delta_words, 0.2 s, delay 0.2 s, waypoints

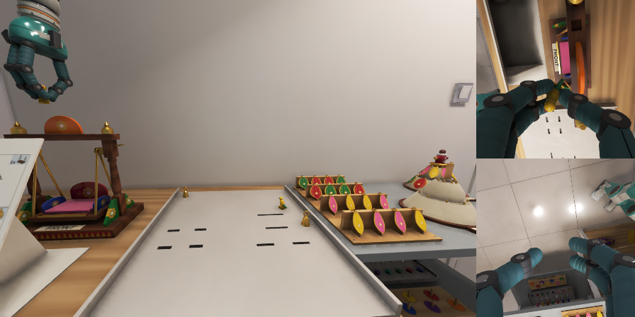R 466 -41 -207, 0 100 2, -100 0 9, 29, tips 0 -24 145, 12 23 146, -12 23 147. L -452 -76 395, -8 99 -8, 10 8 99, 2, tips 0 11 145, 12 -10 147, -12 -7 146. Base. Head 46 11. Camera 286, 0 20 98, 100 0 0

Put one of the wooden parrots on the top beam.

R up 1 close 1t500500500i500500500m500500500 L left 79 up 10 away 32 tipaway 1 ccw 24 tipleft 3 close 2t500495498i500506498m500501499 B500500500 E499500
